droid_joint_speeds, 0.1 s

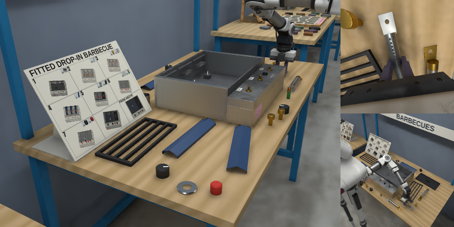R joints -4 95 118 109 95 62 -15, 552 -319 14, 0 0 -100, -100 0 0, 24. Torso joints 674. Base. Camera 219 1322 543, 46 -78 -42, -87 -50 -2

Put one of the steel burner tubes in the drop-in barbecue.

[-0.09, 0.23, -0.22, 0.18, -0.23, 0.14, 0.02, 1.00, 0.001, 0.000, 0.000, 0.00]
